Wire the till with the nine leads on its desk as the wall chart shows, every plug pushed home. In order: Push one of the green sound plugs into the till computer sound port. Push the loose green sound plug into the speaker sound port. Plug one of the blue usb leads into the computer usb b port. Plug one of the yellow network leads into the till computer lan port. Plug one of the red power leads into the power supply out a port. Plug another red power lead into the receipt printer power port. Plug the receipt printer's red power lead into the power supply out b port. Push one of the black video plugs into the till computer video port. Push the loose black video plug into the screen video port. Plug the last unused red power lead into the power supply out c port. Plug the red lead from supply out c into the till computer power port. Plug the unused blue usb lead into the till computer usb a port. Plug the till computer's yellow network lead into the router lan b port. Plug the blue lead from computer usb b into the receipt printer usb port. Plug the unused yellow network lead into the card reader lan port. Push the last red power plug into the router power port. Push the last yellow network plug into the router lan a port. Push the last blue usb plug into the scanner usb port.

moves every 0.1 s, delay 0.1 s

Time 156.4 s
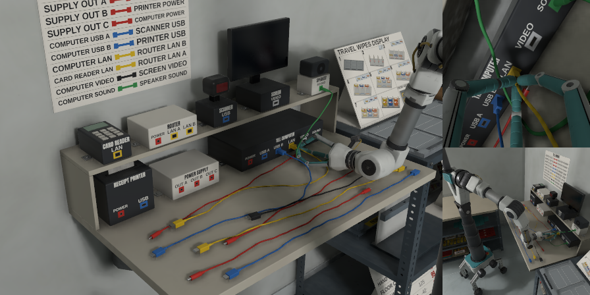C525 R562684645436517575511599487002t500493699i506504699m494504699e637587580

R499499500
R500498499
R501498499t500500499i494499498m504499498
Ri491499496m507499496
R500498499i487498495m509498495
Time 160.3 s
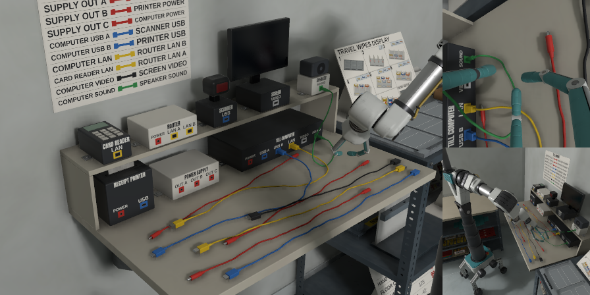C525 R595677626504575566493566425034t500460699i513507700m487508700e660560576

R519496503475529506500
R521496503476529508500e509495496
R522496503477528511500e512497494
R521497503478527513500
R519500502481525513500
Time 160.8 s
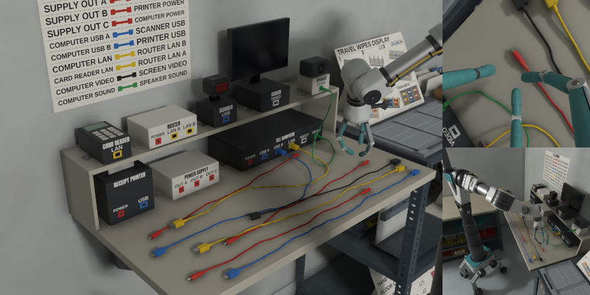C525 R606677626514596525449529419034t500460699i513507700m487508700e666556573

R516504501485521511500
R511511500490514507500
R507517500495508504500
R502515499
hold
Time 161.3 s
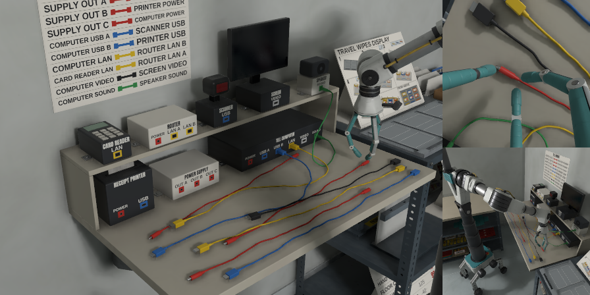C525 R610681625505600505428507431034t500460699i513507700m487508700e667556573

hold
hold
R499501500
R497504501
R497504501
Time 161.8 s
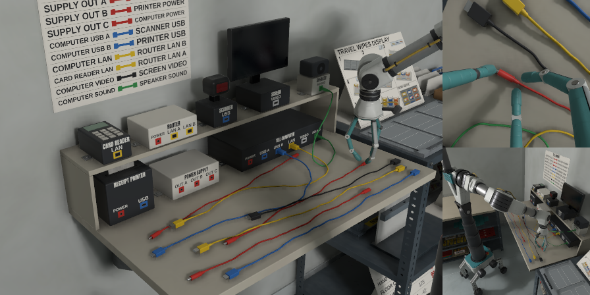C525 R610683626505600505428507431034t500460699i513507700m487508700e665557574

hold
hold
hold
R500500499
R500502499
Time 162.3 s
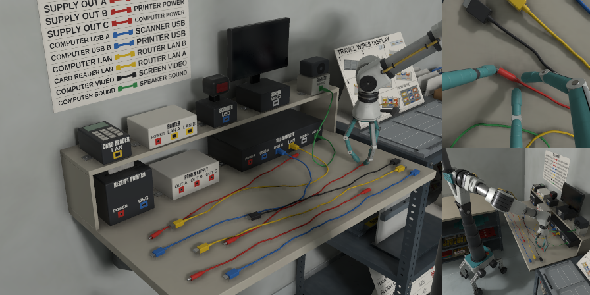C525 R609685626505600505428507431034t500460699i513507700m487508700e664558574

R500504499
R500505499
R500505499
R500504498
R500502498
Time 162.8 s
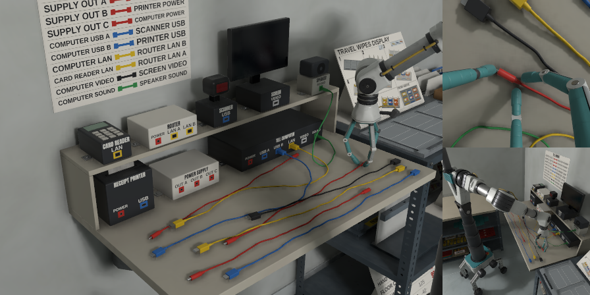C525 R609687626505600505428507431034t500460699i513507700m487508700e663558575

Rt500500501
Rt500500501
hold
hold
Rt500502500
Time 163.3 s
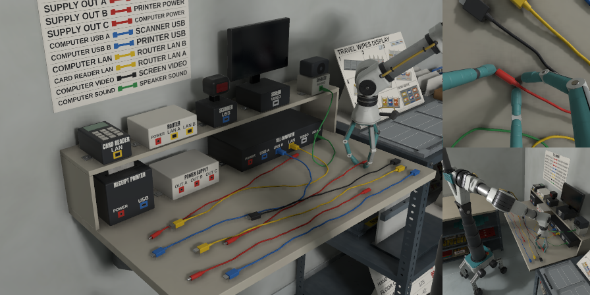C525 R609688626505600505428507431035t500459700i513507700m487508700e663559575

hold
Rt500503499
R499499498
Rt500500499
Rt500498499
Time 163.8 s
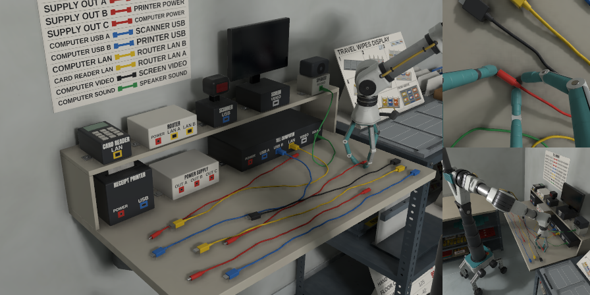C525 R609688626505600505428507431033t500462699i513507700m487508700e663559575

Rt500496500
R501499499t500496501
Rt500499501
Rt500502501
Rt500502500i494497500m506497500
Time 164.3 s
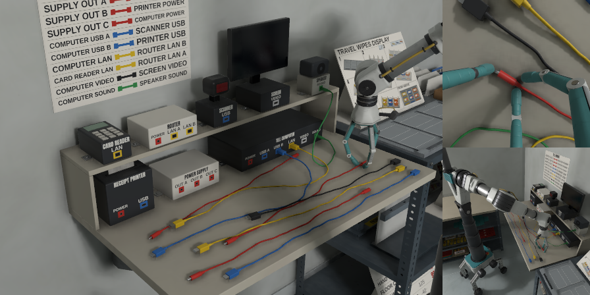C525 R609688626505600505428507431036t500457699i513507700m487508700e663559575

Rt500502500i492496500m508495500
Rt500503500i495497500m506497500
Rt500503499
Ri498499498m503498498
Ri497499497m504498497
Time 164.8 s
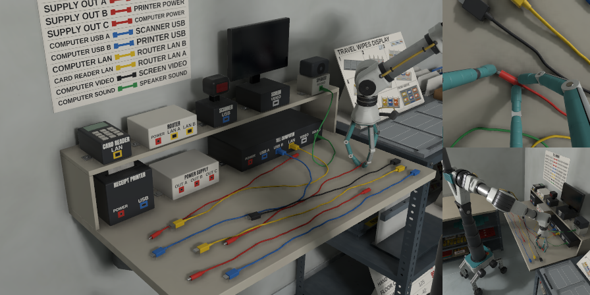C525 R609688626505600505428507431027t500460700i509504700m492505700e663559575

R500499498t500501500i495499497m504497497
Rt500499501m504497497
Rt500498502i494499499m505498498
hold
hold
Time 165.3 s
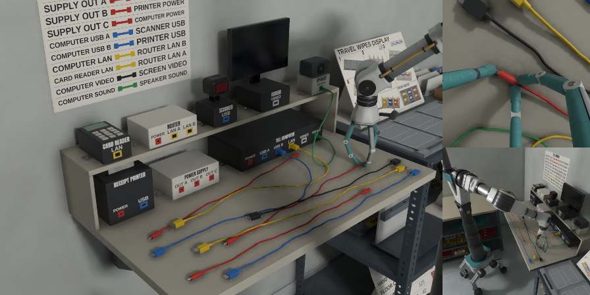C525 R609688626505600505428507431026t500459700i508504699m492504698e663559575

hold
R500498498503500497500t500502498i500501501m501501502
R499498497506500494500t500501498m503501502
R497498495510500489500t500500498i499501501m504501501
R497497495513500486500t500500499m505500500
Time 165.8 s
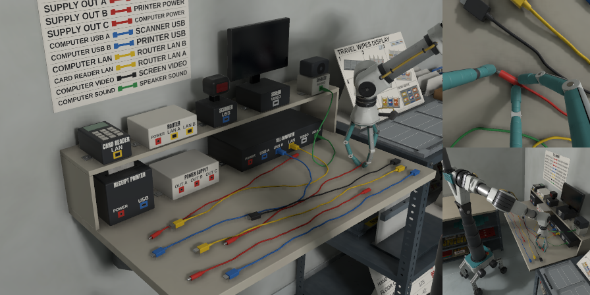C525 R609688626509599509428513432027t500460699i509505700m492505701e661559576

R496497494515500484500t500500501i496500499m505500498
R496497495516500484500i494499498m503499498
R496498495516500484500i493498497m499500498
R496498495516500484500i493498497m498500498
R496499495516500484500i494498497m499500498
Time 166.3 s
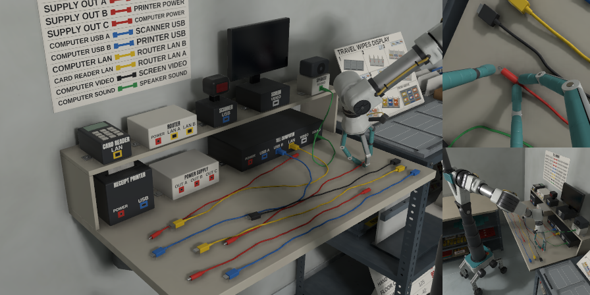C525 R609686626530591528434541437027t500459700i508505700m492505700e655563578

R497499495516500484500i499499499m500499499
R497499495517500484500i503500501m501499501
R497499496517500483500i504501502
R497500496516500483500m501500501
R497500496516500483500i502501501
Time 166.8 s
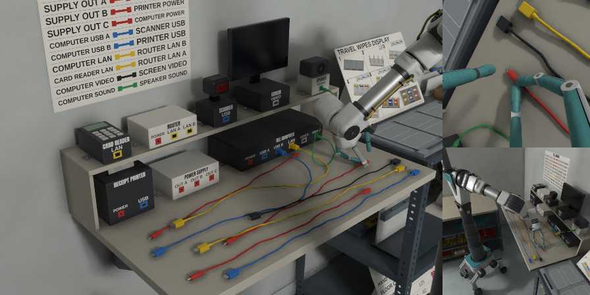C525 R609685626552569550450572453025t500459700i506504699m492504699e638576582

R498501496516500484500
R499501496515500485500
R499500497511500489500e472518498
hold
hold
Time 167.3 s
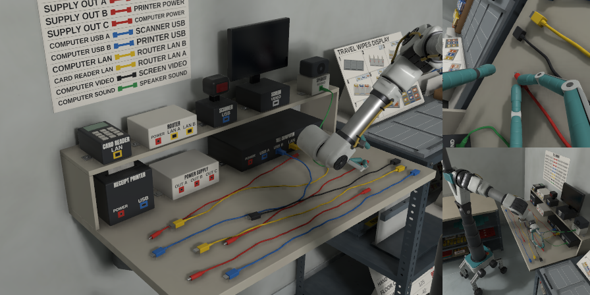C525 R609685626564546561466589468026t500459700i507504700m492504700e627585581

hold
hold
Ri506503500m495503500
hold
hold
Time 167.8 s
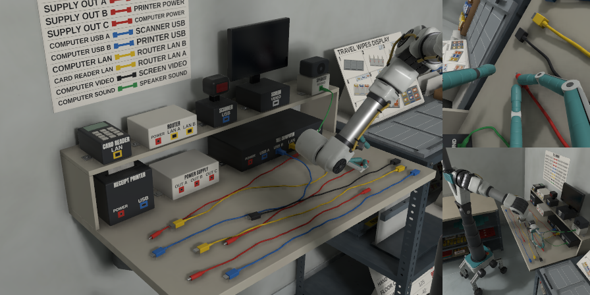C525 R609684626565544562468590470030t500459700i510506700m490506700e625586581

Rm498501500
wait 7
R501498499
hold
hold
hold
R501488499497500503500
R502479500493500508500
